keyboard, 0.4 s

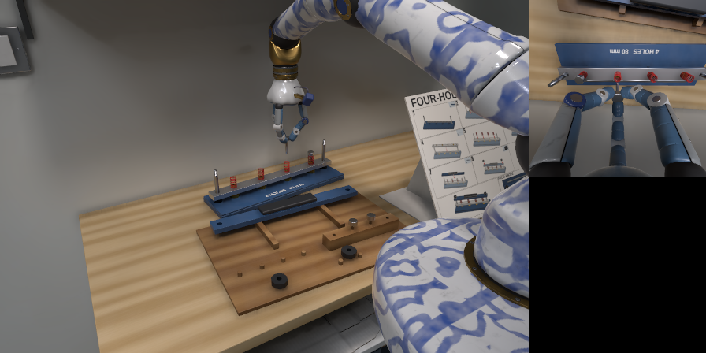R 43 346 925, 0 100 0, -100 0 -3, 12, tips 0 -14 146, 12 7 146, -12 8 146. Base. Camera 488, -2 44 90, 100 4 0

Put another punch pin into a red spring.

> a1 f6 w1 x12
